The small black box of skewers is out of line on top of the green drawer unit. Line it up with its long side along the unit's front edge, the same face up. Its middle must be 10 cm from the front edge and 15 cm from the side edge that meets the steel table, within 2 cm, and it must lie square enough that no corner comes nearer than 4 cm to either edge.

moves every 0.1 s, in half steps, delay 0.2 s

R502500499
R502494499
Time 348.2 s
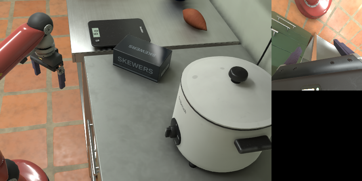C544 R434699459500600500416500555110e385677398

R502484499e500484500
R501468497e499466498
R501454497e500456500
R501446497e502456504
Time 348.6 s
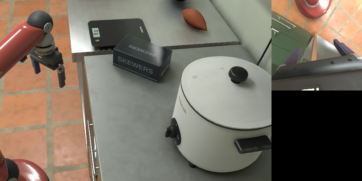C544 R434696460500600500416500555110e385676398

R502446499e504456503
R502454499e500456500
R500458500e500456500
R499458498e499458498
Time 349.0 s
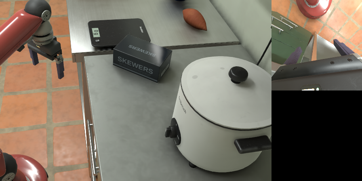C544 R434685459500600500416500555110e386667398

R501458497e499458498
R501458497e500458500
R502462499e499458498
R502472499e495460496
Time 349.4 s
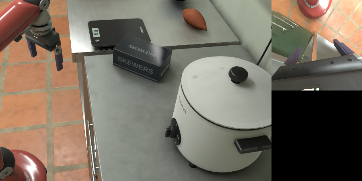C544 R434677459500600500416500555110e386657398

hold
hold
hold
hold
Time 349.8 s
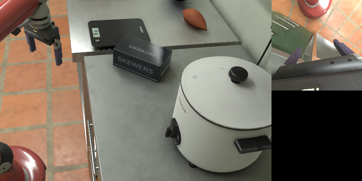C544 R434672459500600500416500555110e385650398

hold
R504496500503504496500
R509492500506508494500
R516486500510514488500
R526482502512520484500
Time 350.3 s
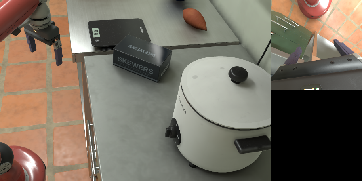C544 R434672460502600501417501556110e385650397

R534478505515524481500
R543476504517528480500
R549474503517532480500
R556472504513532482500
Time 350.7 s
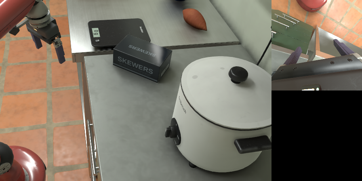C544 R439669460512599508425504567110e383650396

R562472506511534483500
R566472506509536484500
R570472504509536484500
R574474504509536486500
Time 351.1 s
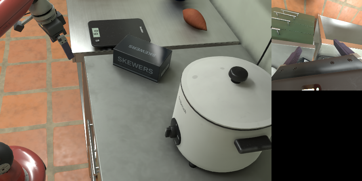C544 R450663462528595512444506583110e384650398

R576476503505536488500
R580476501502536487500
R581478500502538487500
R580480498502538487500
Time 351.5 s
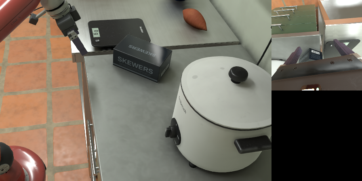C544 R465657463540591508469505595110e391650404

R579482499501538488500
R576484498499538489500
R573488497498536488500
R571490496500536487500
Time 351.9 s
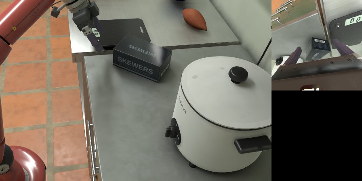C544 R482653463549587497497506600110e403651414

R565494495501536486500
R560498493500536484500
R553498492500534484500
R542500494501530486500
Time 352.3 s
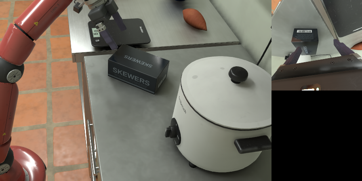C544 R499651462554582481527504596110e418656427

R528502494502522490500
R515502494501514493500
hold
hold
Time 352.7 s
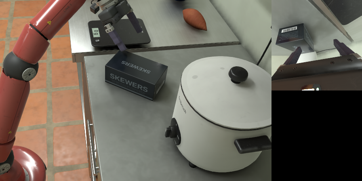C544 R507652462556578471545501590110e423659432

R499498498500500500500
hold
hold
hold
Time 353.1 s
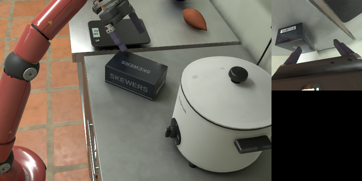C544 R507652461556577470547500588110e423660432

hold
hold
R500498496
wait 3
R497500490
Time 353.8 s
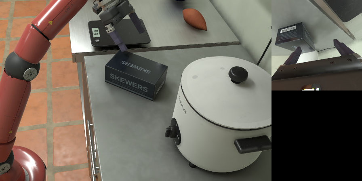C544 R508652461556577470547500588110e423659432

R494498480
R488496465
R486496453
R483496439
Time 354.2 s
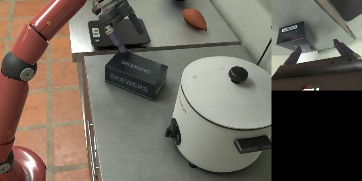C544 R507652459556577470547500588110e422658430

R482496432500498500500
R484498436
R489500449500498500500
R497506465
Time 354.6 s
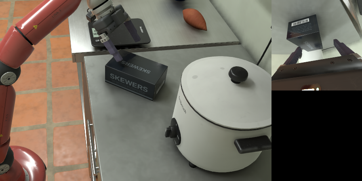C544 R503651446557577470547500589110e413653420

R503510476
R507514483
R511514487
R515518490
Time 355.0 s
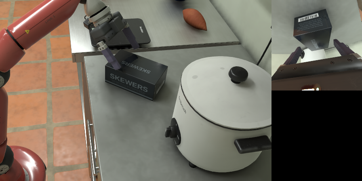C544 R503653439557577470546500589110e408652415

R517522489
R520528487
R526534484
R529538482
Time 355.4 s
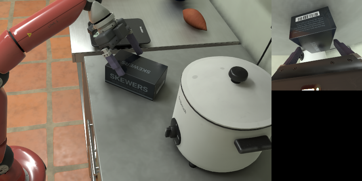C544 R507657437557577470546500589110e407651414

R527536483
R520526487
R511516492
R504508495
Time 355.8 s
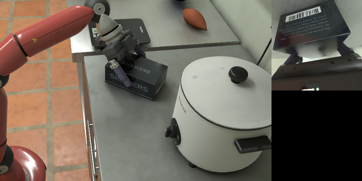C544 R513665434557577470546501589110e408651413

R501502497
hold
R499498498502500499488
hold
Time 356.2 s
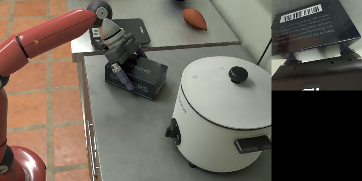C544 R514667434557577470546500589110e408651413

R499498498
hold
R499496498
R499490498
R499482498
R499474498
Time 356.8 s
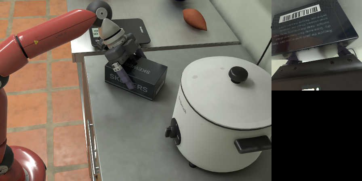C544 R514667434557577471546500589100e408651413

R497472499
R497476499
R497484499
R499490498
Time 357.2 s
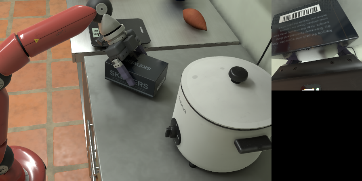C544 R514663434557577471546500589100e409652414

hold
hold
hold
R495498498499504498500
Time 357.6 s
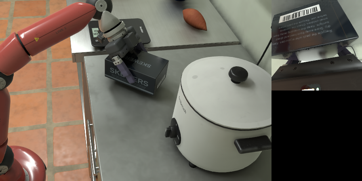C544 R514661434557577471546500589100e410652414

R492498498499510498500
R487498498500518500500
R484498495501526502500
R479496495500534500500
R477498494500536500500
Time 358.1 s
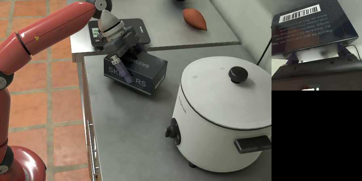C544 R512661433555576467552500585100e410652415

R477498494500538500500
R476498493500538500500
R477498494500538500500
R477500494500538500500
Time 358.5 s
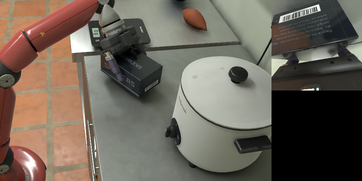C544 R508661433545577454572500569100e415654419

R476504497500538500500
R475506495500536500500
R477508494500536500500
R478512496500534500500
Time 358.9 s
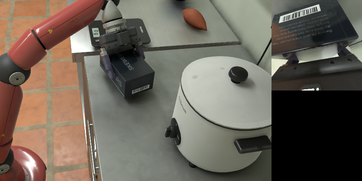C544 R503662432528577442590500543100e421656425

R483516498500526500500e505508522
R487514498500516500500e495504521
R493512499500508500500
R497514499
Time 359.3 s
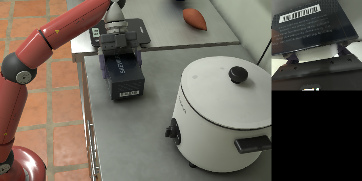C544 R499665431516577438597500524100e422658428

hold
hold
hold
R499502498500500500511
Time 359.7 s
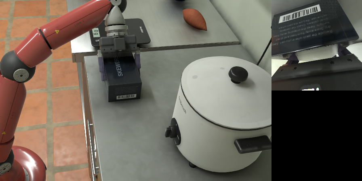C544 R498667431513577437598500520100e421658429

hold
hold
hold
R499494498499500498500
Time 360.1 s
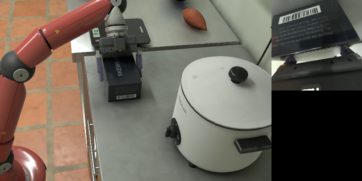C544 R498668431513576437598500520110e421658429

R500488496495500498500
R501478493487500498500
R502466490480500497500e503508523
R502452490474500493500e502512538
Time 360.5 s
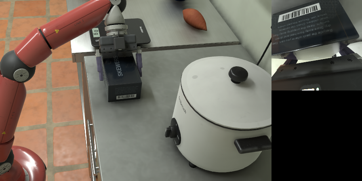C544 R498666431514575435598500520110e421658429

R500440491468500492500e502516542
R488434495475500486500e493510529
R470432503489500479500e473496510
R453440505501500472500e454482490
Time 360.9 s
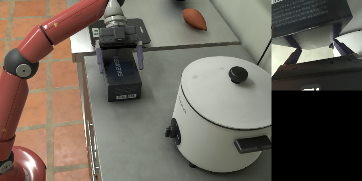C544 R499656429517560422598499521110e422660435

R446460504506500472500e442472472
R453478500504500478500
R465490498503500485500
R480496497502500492500
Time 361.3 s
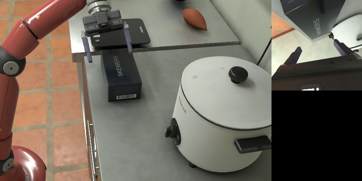C544 R488645430529555422596479521110e410656432

hold
hold
hold
hold
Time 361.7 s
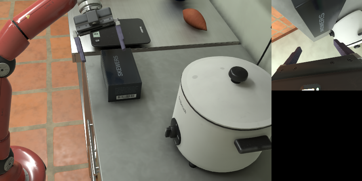C544 R485644430531555422595475520110e407654429

hold
hold
hold
hold
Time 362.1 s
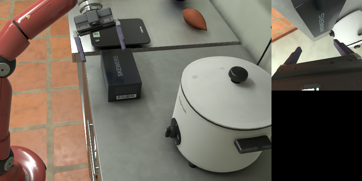C544 R485644430531555422595475520110e407654429

hold
hold
hold
hold
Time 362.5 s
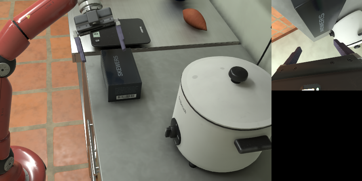C544 R485644430531555422595475520110e407654429

done
